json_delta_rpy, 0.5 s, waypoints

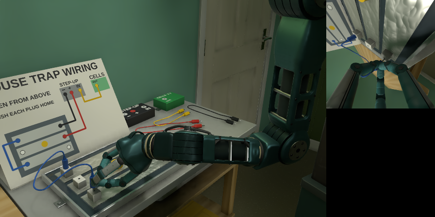R 262 389 75, 33 71 -63, -93 13 -35, 0, tips 0 -9 151, 2 1 148, -12 7 151. Camera -305 535 510, 80 -46 -40, -50 -87 0

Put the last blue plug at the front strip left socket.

{"arm": {"position": {"x": 0.0, "y": -0.1, "z": -3.2}, "rotation": {"roll": -0.3, "pitch": 0.1, "yaw": 0.0}, "grip": 0.02, "thumb": {"thumb_x": 0.0, "thumb_y": 16.8, "thumb_z": -9.9}, "index": {"index_x": -14.2, "index_y": -8.1, "index_z": -10.8}, "middle": {"middle_x": 18.3, "middle_y": -10.1, "middle_z": -12.1}}}
